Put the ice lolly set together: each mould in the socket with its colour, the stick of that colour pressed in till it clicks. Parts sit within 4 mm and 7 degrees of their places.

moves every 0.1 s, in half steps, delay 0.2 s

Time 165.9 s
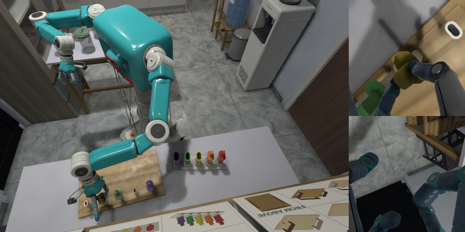C555 R361686432483590461431460440056t500450623i519500591m500520623r481500591e320640506 L427710290508595468403500476006t500509622i593500611m500490623r408500612e487663340

Li495500504m500537465r505500504
Li495500504r505500504e496514505
Li494500504e492522507
Li494500504e491524508
L501488502i494500504
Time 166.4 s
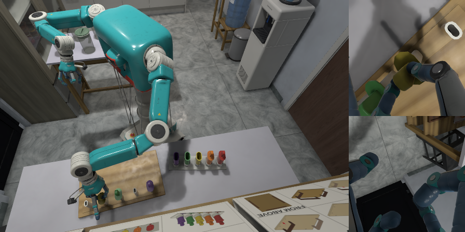C555 R361686432483590461431460440056t500450623i519500591m500520623r481500591e320640506 L427710290507595468403500476005t500509622i587500616m500490623r414500617e487666341

L501472502i494500503
L503450501
L501432502
L501430522i497500502
L504442551500502500500t500474479i496500502e524470490
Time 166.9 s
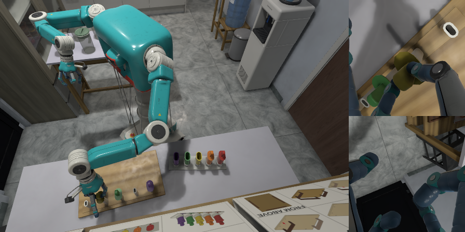C555 R361686432483590461431460440056t500450623i519500591m500520623r481500591e320640506 L427699290507594468403499476005t500509622i579500620m500490623r415500617e486663340

L522460573500504500500e552464490
L547474581502504499500i499500500e574472496
L571484579503504501500i499500500e589486506
L583486567503506501500e596490514
L593486557502506499500
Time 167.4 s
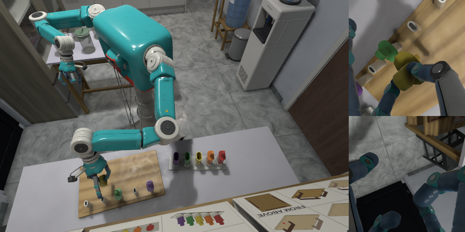C555 R361686432483590461431461439056t500450623i519500591m500520623r481500591e320640506 L436691307506594468402499479005t500509622i576500622m500490623r415500617e501656339

L600488548502504499500
L598488540503504501500
L591490533503504501500
Re500502500 L583490528502504499500e586426545
L571492523e570432545
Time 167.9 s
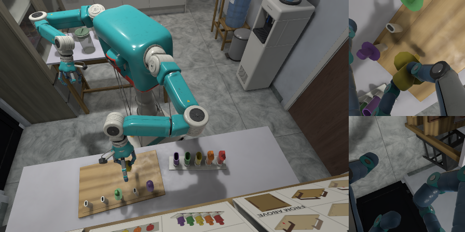C555 R361686432483590461431460439056t500450623i519500591m500520623r481500591e320640506 L460689320504595468401499484005t500509622i575500622m500490623r415500617e529644347

L558494520500504500500e556468541
L551494516500504500500e552522537
L560494516502504499500e554560541
L581492520500504500500e559578558
L600490525500504500500e572570581
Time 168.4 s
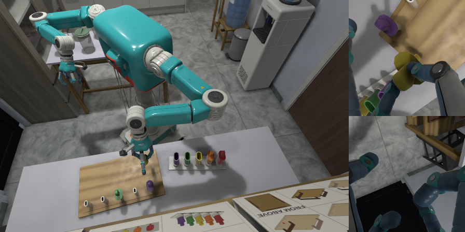C555 R361686432483590461431460439056t500450623i519500591m500520623r481500591e320640506 L478687326503595468401499489005t500509622i575500622m500490623r415500617e545642359

L607490525499504498500e575544593
L607490525499504498500e566532598
L606492524499504498500
L607494521499506498500
L606496519500506500500
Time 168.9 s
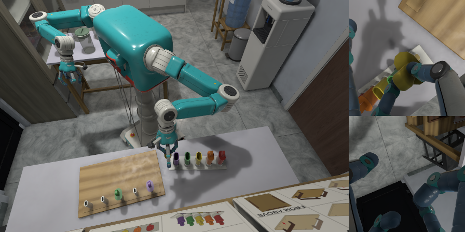C555 R361686432483590461431461439056t500450623i519500591m500520623r481500591e320640506 L504685332502595468400499493005t500509622i575500622m500490623r415500617e563656384

L604498520500506500500
L600500521e518524591
L589504518499504498500e507528575
L565510513e501522553
L539514507502502499500e500512532
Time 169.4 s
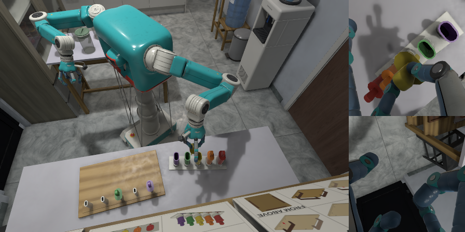C555 R361686432483590461431460440056t500450623i519500591m500520623r481500591e320640506 L532686338500595467400499498005t500509622i575500622m500490623r415500617e569664409

L518508503502502499500
hold
hold
hold
hold
L497498499
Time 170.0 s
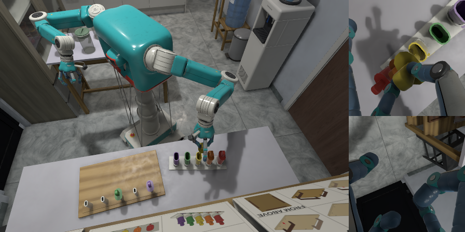C555 R361686432483590461431460440056t500450623i519500591m500520623r481500591e320640506 L536688338500595468400500499005t500509622i575500622m500490623r415500617e569666413

L497500499
hold
hold
L499510498499500498500
L499524498499500494500t500474480m500537464
